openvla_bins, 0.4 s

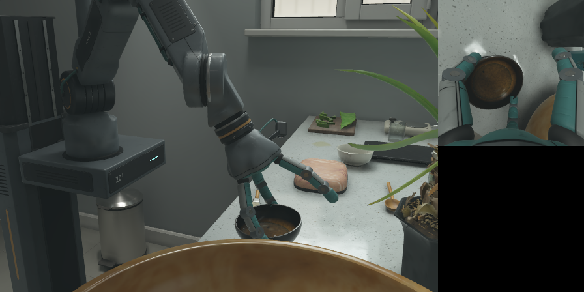R 108 112 647, 51 85 12, 15 5 -99, 126, tips 0 -64 150, 71 41 147, -55 39 150. Camera 1237, 0 -96 -29

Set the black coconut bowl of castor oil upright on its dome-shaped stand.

128 129 128 128 128 128 199 128 128 128 128 128 128 128 128 128
